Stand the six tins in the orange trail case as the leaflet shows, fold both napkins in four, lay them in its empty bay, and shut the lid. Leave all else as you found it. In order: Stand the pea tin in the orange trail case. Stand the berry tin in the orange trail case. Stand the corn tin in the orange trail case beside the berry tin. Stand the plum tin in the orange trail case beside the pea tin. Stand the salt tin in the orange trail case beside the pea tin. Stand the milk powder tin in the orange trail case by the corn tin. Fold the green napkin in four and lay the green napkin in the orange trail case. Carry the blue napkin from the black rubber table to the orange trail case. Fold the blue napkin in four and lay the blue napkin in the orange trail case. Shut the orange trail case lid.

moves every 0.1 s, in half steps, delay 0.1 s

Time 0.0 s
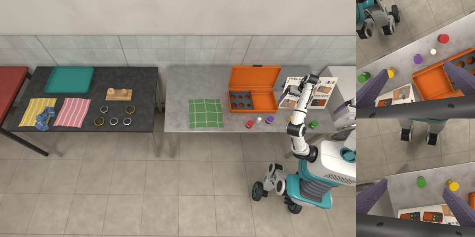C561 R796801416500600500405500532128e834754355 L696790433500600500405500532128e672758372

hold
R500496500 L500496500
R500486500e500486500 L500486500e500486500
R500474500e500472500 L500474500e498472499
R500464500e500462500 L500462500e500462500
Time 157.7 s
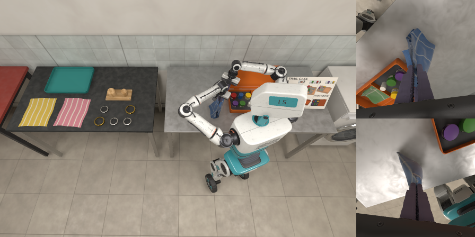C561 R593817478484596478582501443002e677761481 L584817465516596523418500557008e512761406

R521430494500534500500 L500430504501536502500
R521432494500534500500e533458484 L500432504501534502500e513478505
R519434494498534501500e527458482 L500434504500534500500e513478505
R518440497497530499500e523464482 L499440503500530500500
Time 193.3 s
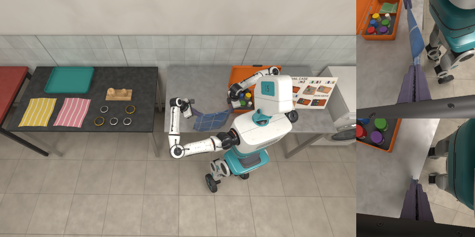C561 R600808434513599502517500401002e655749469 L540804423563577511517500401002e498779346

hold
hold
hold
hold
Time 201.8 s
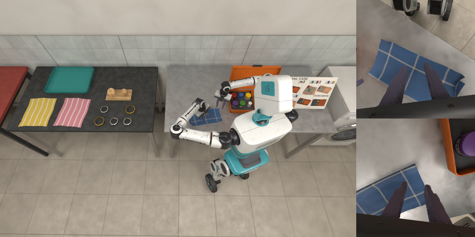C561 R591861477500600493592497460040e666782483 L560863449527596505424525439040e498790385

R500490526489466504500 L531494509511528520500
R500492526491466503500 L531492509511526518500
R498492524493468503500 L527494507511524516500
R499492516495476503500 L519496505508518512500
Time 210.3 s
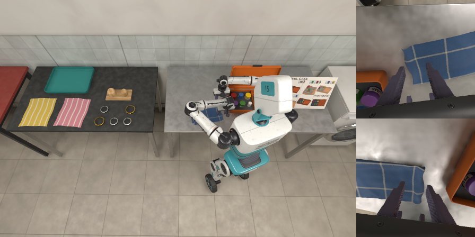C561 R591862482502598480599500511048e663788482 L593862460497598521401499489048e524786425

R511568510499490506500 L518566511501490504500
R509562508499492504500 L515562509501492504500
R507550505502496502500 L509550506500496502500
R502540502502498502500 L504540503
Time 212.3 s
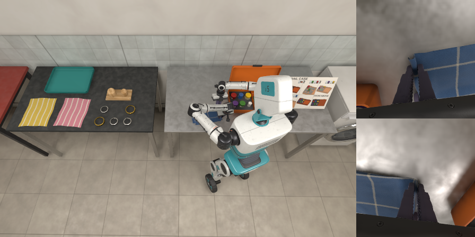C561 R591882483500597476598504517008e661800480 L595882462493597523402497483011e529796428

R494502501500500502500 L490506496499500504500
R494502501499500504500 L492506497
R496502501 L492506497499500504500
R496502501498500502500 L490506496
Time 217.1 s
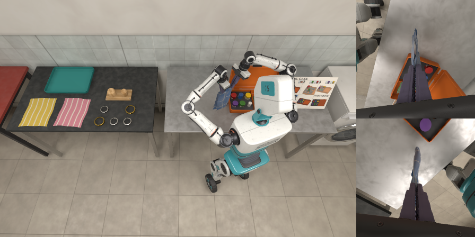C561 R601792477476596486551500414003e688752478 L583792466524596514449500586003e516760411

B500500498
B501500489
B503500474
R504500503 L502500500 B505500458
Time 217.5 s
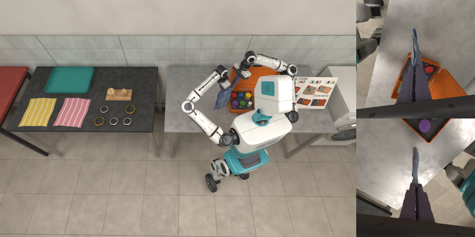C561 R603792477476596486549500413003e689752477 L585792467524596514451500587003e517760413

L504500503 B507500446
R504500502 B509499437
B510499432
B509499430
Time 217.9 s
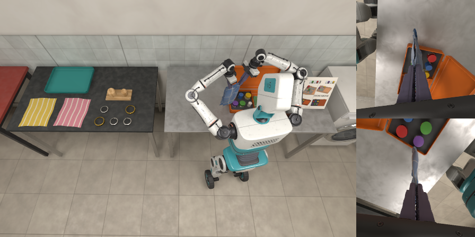C561 R621792484473596491533500406003e704752470 L601792477526596509467500594003e523759434

R502500502 B509500431
R502500500 B508500436
B507500445
B506499457
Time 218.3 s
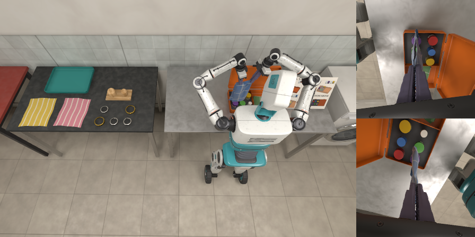C561 R642792489472596496514500401003e721752458 L622792486527596504487500599003e537759459

B504499470
B502500485
R496500499 L496500499
R496500499
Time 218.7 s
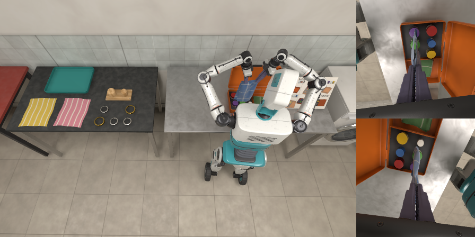C561 R651792489472596498506500400003e728752450 L630792488527596502494500600003e546759470

hold
hold
hold
hold
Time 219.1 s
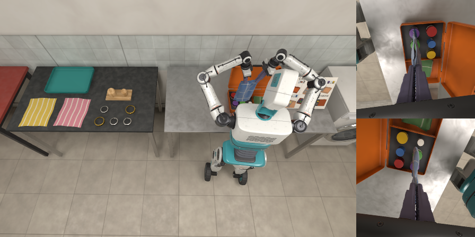C561 R650792489472596498506500400003e728752451 L630792488528596502494500600003e545759470

hold
R500500500 L500500500
hold
hold
hold
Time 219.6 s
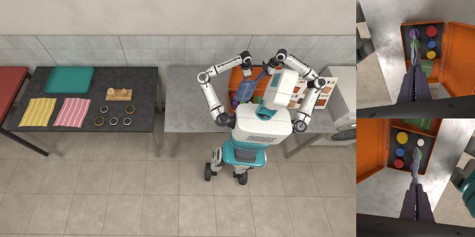C561 R650792489472596498506500400003e728752451 L630792488528596502494500600003e545759470

R520502491 L518502492
R542504480500502500500 L540504481500502500500
R570506469 L568506470
R588506459499504498500e573514454 L587506462501504502500
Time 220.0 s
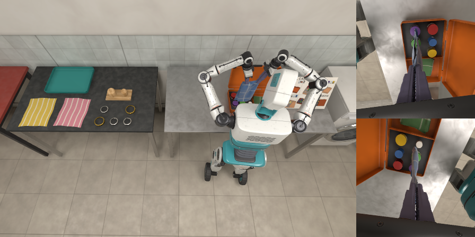C561 R654793487472596499506500400003e732753449 L634793486528596501494500600003e548759471

R597508454e578516442 L596508459501504502500
R601510453499504498500e576522436 L600510458500504500500
R601510453499504498500e569526434 L599510456500504500500
R601508453e564528429 L601508455500504500500
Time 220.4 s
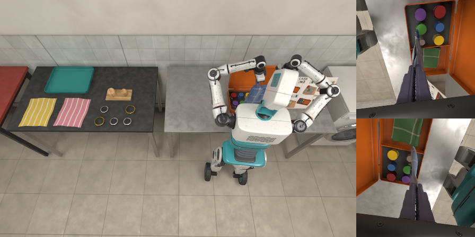C561 R675795478472596500503501400003e749758436 L654795477527596501497500600003e565755474

R601508453497504497500e557530427 L601510455500504500500
R600512458499504496500e550534427 L599512460500504500500
R596522478503504497500e543540432 L593524483506504500500
R585536504508504498500e535540438 L583538511512502498500
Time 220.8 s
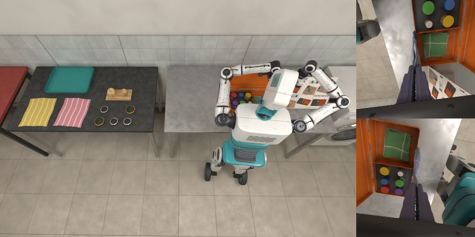C561 R696797468473596501500501400003e762765420 L676797467526597500501500600003e586753472

R556552543516502497500e520532464 L554554550518502498500
R525562578524500497500e509524489 L522562581525500498500
R507566594525500498500 L503566596525500498500
R501566596523500499500 L499566597523500499500
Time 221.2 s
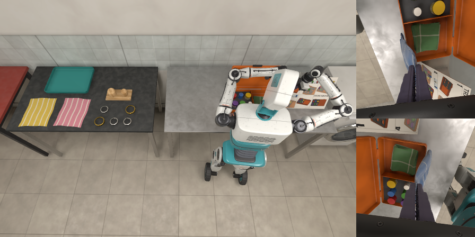C561 R709807475474596512498512401003e767772411 L688808476526596512502487599003e597755471

R503566596520500498500 L499568597521500500500e494528513
R501566594518500498500 L499568597516500499500e497530511
R501566594517502501500 L497566595516500499500
R501566594517502501500 L498566593516500499500
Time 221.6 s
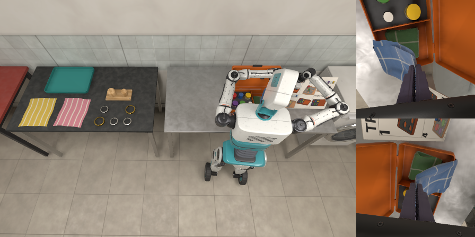C561 R710822496475593526499526404003e766776417 L689822496527593525502473596003e596762474

R499564590516500499500e484514536 L498566591515498500500
R500560584516500499500 L498562585515498500500
R500544567515502500500 L498546566513500500500
R502530546510502499500 L498530547509500501500e506516500
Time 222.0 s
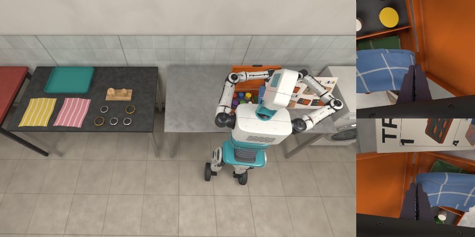C561 R710836515474590536499537407003e763780425 L689836515527590535502463593003e598772475

R500514525 L498516526e504504499
R499504509
hold
hold
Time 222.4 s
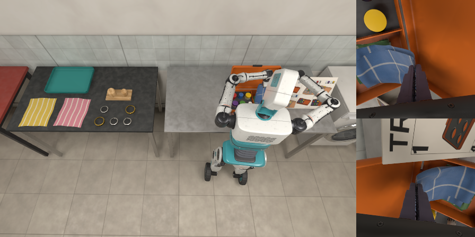C561 R710841521475589539499540408003e761782428 L689840521527588538502460592003e599774475

hold
hold
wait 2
R506512498500502494500 L505512496500502494500
R513526494498504488500 L512524492500504487500
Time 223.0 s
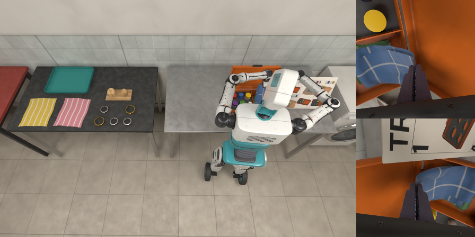C561 R710841521476588540498541409003e761782428 L689840521527588539502459591003e599774475

R514540479491504486500 L512536477493504485500
R515548462483504486500 L513544460483504486500
R511552444474504490500 L509550443472502490500
R505554431465502496500 L503552432465502496500
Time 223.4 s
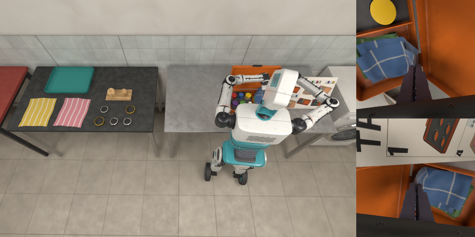C561 R713850515485594532500533405003e761783428 L692849515537588530501467595003e595779477

R502556426464500499500 L498556429465500501500
R501558430464500499500 L499558431465500501500e504536499
R502562434466500500500 L500562433466500500500
R500564441468500500500 L498564442468500500500
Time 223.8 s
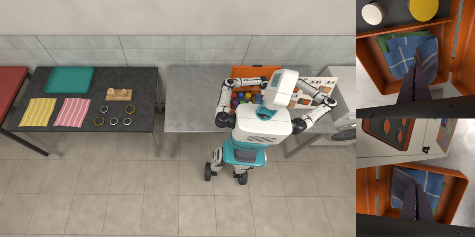C561 R713862500486599507499507400003e760785430 L692861500538592506501493600003e595788478

R502556453477500499500 L498556454479500500500
R500544468487500500500 L498544467488500502500
R501536477e501506497 L498536475
R502532480500500500523 L498532482498500501523
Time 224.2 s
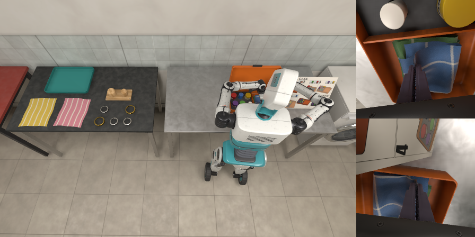C561 R713873491486599493499493400003e759789432 L692872491537593494501507600003e595797477

R502518487 L500520485
R501506489 L499504490
R499498492 L501496489
R499496492 L501496489
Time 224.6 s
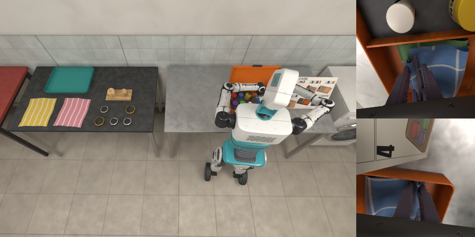C561 R714876488486599493499493400025e760790430 L692876488537593493500507600026e595799476

R499496490 L501498489
R499494490 L499496492
R501484496 L500484494
R502470499 L499470498
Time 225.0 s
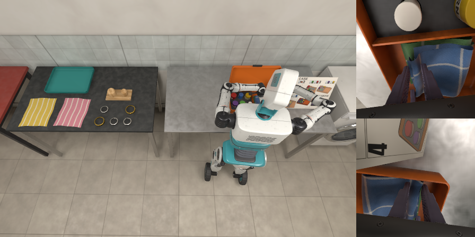C561 R714875486486599493499493400026e761790428 L692875486537593493501507600026e595798477

R504450499 L496450499
R506436498 L494436500e488460508
R508430504 L491430505e490454507
R509436510 L490436509
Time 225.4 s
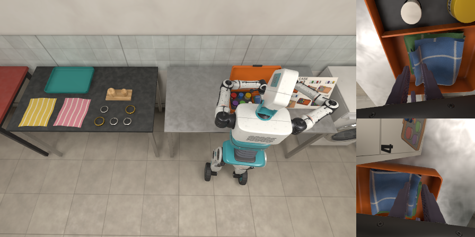C561 R715864486486599494499494400026e762787426 L691863486537593494500507600026e593792478

R510450512 L490450509
R507468508 L492468509
R504484507 L495484506
hold
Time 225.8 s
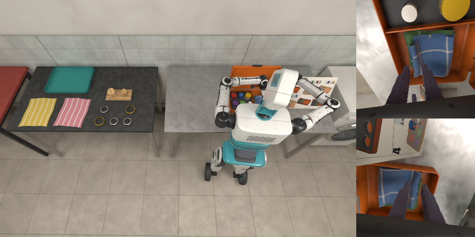C561 R716854488486599494499494400026e762783426 L689853488537593493500507600026e590787479

hold
hold
R494492506500506500503 L484496495
R485482518503514501510e493484511 L462492491
R473472527503524501500e492482513 L438486488
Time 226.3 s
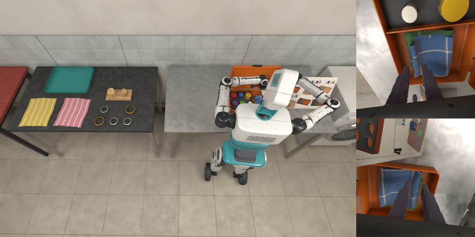C561 R716853489486599494498493400026e762783427 L688853488537593493501507600026e589786479

R467464536505530503509 L419484484
R465460541505534503500 L410482480
R463456543506534505507 L405482478
R463454543508534504500 L402480477e401482487
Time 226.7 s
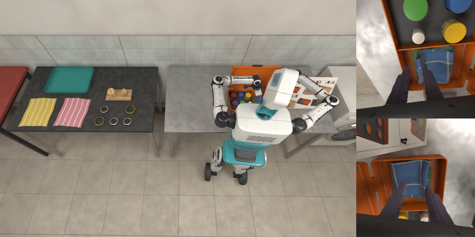C561 R709846496483599500476496403043e759779431 L671849485538592494500506600026e571783480

R463456543507536502507 L402478477
R463456543505536503500e478476524 L402478477
R463456543506534505507e476472524 L403480478
R463456543508534504500 L402482477
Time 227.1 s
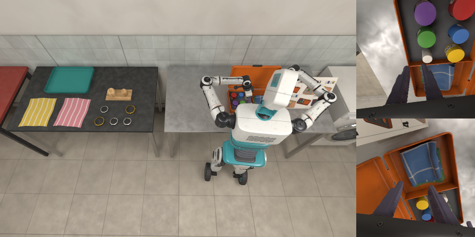C561 R701836506482598509451499413057e754775437 L650845480538592494500506600026e550780476

R463456543508536504507 L402480477
R465456543508536504500 L401480479
R465456543507536502508 L403480478
R463456543505534503500 L407480479
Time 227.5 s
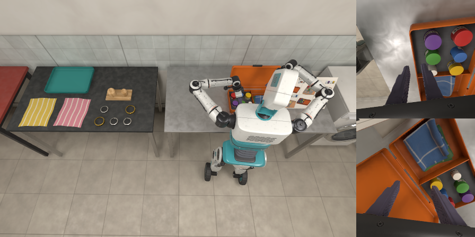C561 R693825516484597520427502431079e747769444 L626840474538592494500506600026e524780462

R465456543506534505507 L416482481e430494432
R466456544508536504500 L434488485
R465456543508536504507 L457492489
R465456543507534502500 L477496495
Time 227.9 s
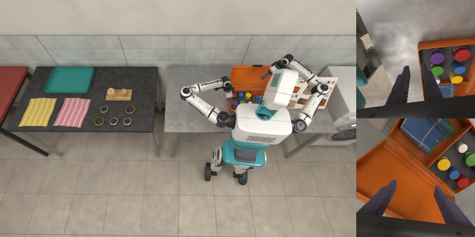C561 R686816525487596527413502451086e740765448 L611836471538592494500506600026e514780452

R467456542507534502507e448468521
R467456542508536504500e445466520
R467456542508536504507 L500500500
R468458539508532504500
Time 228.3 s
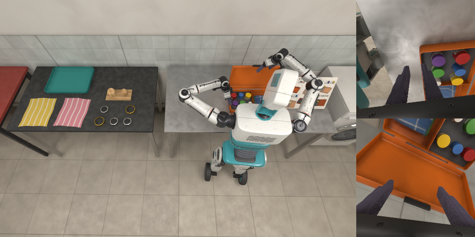C561 R678807534494594534403502476100e728758453 L608836470537593493501507600026e512780449

R470462537505530503500
R477470528505524503500
R485480519504516501500
R495490510
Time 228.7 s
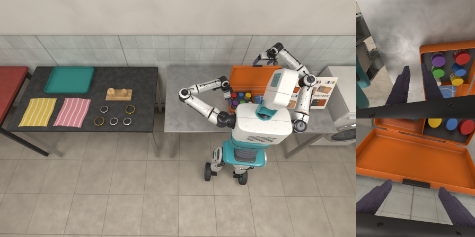C561 R672798542500593538400500498107e715754457 L608836470537593493501507600026e512780449

R497496503502502499503
hold
hold
hold
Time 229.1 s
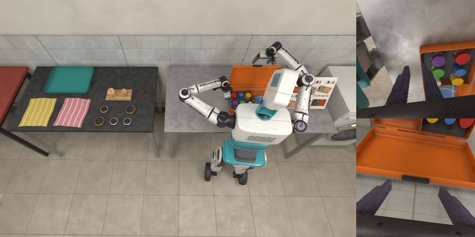C561 R671797543501592539400500502107e713754458 L608836470537593493501507600026e512780449

hold
hold
hold
R500516506500500500497
R500532515498500501492
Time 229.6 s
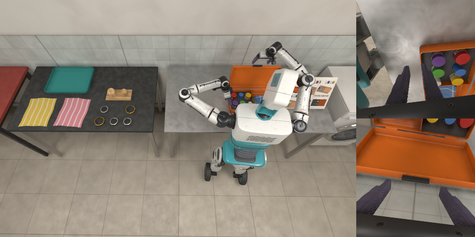C561 R671797543501592539400500502110e713754458 L608836470537593493501507600026e512780449

R502544518
R500546519500500500494
R499540517
R500530515
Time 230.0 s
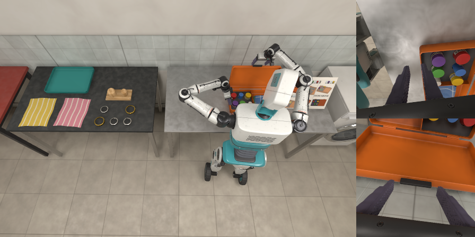C561 R671805546501592538400500502098e712758460 L608836470537593493501507600026e512780449

R501518508
hold
hold
R499500498500500500478
hold
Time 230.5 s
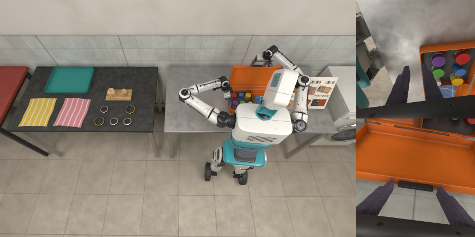C561 R671810548501592539400500502098e711761461 L608836470537593493501507600026e512780449

hold
hold
hold
hold
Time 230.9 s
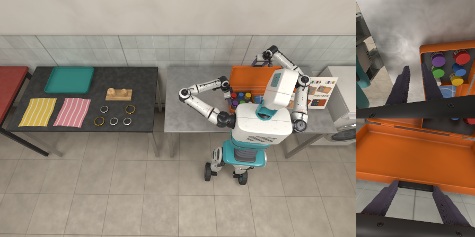C561 R671810548501592539400500502080e712761461 L608836470537593493501507600026e512780449

R499498498
R500496481500500500495e519486488
R499490458
R498488429
R498488408
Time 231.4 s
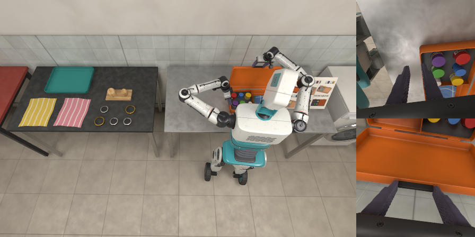C561 R671808542501592540400500502080e716758459 L608836470537593493501507600026e512780449

R498496396
R498506394e552484467
R500516393494500500506e548486466
R498526394494500500504e543494470
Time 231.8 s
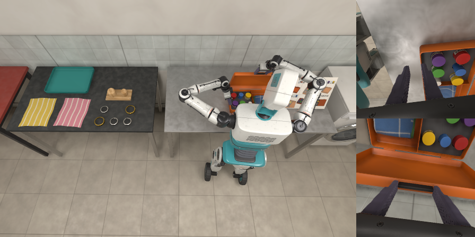C561 R671808520501592540400500502080e730755451 L608836470537593493501507600026e512780449

R499536398496500499506e538500473
R498544402496500499505
R497554406
R499562412
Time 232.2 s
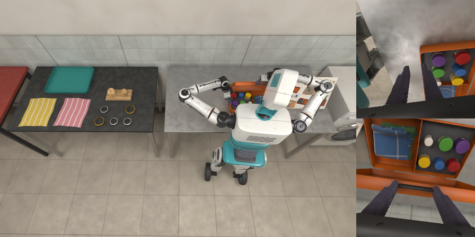C561 R670816498500592539400500502080e739754444 L608836470537593493501507600026e512780449

R499570418
R499578425496500499500e509518501
R498584434e501520510
R498588442496500499500e495530518
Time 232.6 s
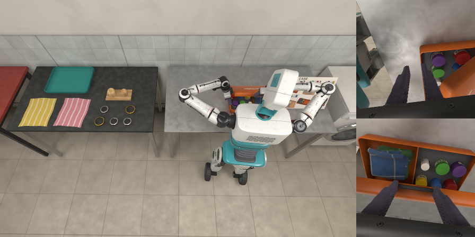C561 R670832480500592538400500502080e743758443 L608836470537593493501507600026e512780449

R499592452e491540524
R499594458e491548526
R499582471496500499500e485544524
R500568481
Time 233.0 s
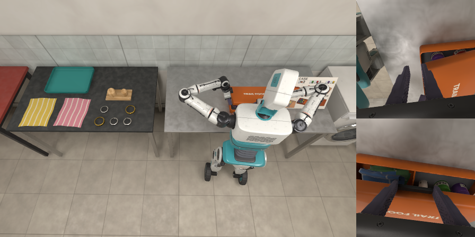C561 R670852470500593538400500502080e742767448 L608836470537593493501507600026e512780449

R500550487
R499538492
R500532494
R500528494
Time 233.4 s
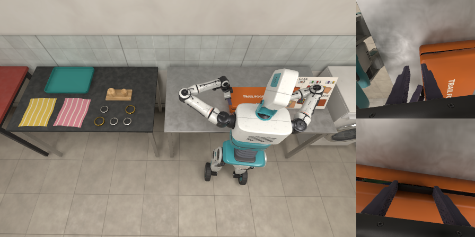C561 R670863468501593537400500502080e740775451 L608836470537593493501507600026e512780449

R501516496
hold
R499502496 L500500500
hold
R499502496496500499520
hold
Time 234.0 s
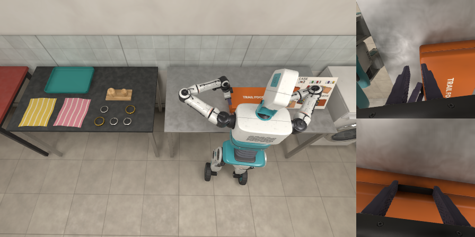C561 R670866468500593537400500502080e740777452 L608836470537593493501507600026e512780449

hold
hold
hold
hold
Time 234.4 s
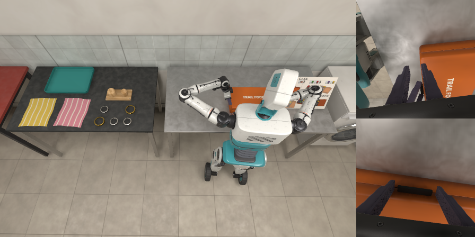C561 R670866467500593536400500502100e740778452 L608836470537593493501507600026e512780449

R503496501
R502482499
R499464498
R499442503498500501500e508456487
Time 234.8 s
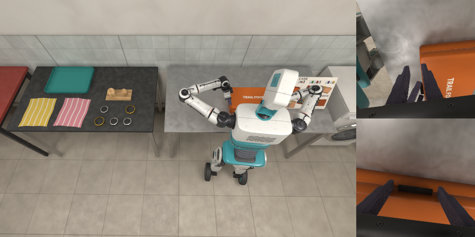C561 R670864467501594535400500502100e740776451 L608836470537593493501507600026e512780449

R501424508494500500500e508442479
R502418520485500499500
R502418533475500500500
R499422538471500501500
